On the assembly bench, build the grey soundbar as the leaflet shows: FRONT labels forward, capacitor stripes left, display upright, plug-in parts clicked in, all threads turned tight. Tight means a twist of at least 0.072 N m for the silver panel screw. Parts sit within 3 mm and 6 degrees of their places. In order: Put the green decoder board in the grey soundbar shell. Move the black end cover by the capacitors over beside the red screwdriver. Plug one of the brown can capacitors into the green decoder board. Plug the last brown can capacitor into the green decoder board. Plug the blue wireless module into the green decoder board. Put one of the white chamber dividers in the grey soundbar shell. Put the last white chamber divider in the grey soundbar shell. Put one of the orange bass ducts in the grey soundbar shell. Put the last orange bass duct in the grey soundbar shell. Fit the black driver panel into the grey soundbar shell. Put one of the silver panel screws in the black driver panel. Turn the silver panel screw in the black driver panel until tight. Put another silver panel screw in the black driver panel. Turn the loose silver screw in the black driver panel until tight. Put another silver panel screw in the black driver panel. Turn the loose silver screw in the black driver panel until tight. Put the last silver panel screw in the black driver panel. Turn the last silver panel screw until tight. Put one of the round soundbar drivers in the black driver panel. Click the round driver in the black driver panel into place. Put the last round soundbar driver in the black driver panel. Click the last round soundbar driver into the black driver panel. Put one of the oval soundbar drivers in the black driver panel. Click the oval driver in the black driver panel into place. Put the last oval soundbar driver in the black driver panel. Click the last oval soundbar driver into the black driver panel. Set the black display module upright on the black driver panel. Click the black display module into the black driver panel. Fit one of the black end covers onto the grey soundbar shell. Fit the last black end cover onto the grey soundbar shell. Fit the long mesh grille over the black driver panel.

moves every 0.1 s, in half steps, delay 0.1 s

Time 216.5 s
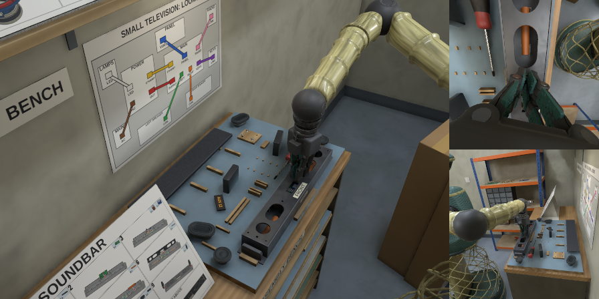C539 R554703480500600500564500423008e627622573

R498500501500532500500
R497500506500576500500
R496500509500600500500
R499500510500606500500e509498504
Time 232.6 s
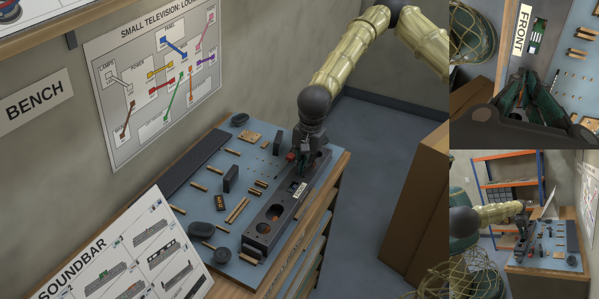C539 R558703484499600499432500573007e633616574

R504500491499602498500
R503500489499602498500
R501500488500602500500
R499500489500602500500e491490491
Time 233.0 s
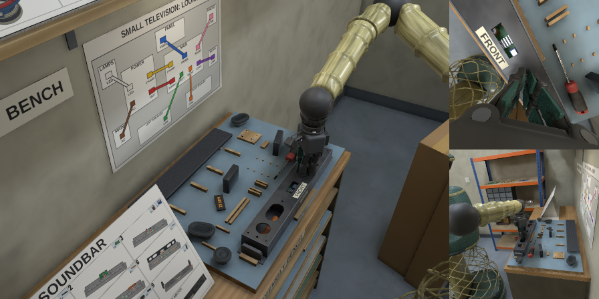C539 R559703482500600500501500600007e631613572

R497500490500604500500e492492493
R495500491500604500500e488492491
R493500492500602500500
R492500493500602500500
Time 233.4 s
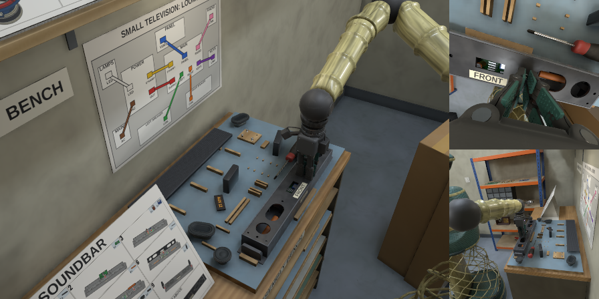C539 R558703479500600500577500564007e629611570

R490500494500602500500
R489500497500604500500e491488491
R490500499500606500500e494490494
R491500500500592500500e493490490
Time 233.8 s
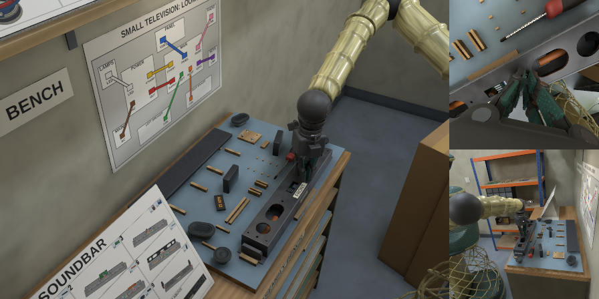C539 R556703479500600500600500502007e627608568

R496500500500552500500
R497500499500518500500
hold
hold
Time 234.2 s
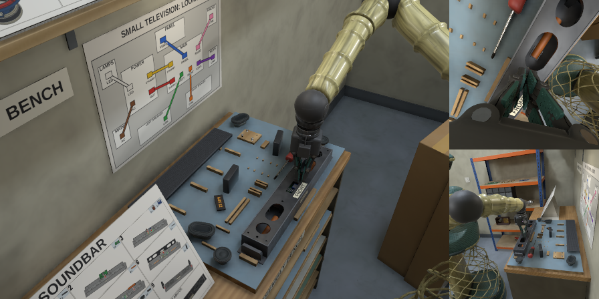C539 R555703479500600500595500469007e627607568

R500500500500500500510
R500500500500500500507
hold
R499502498
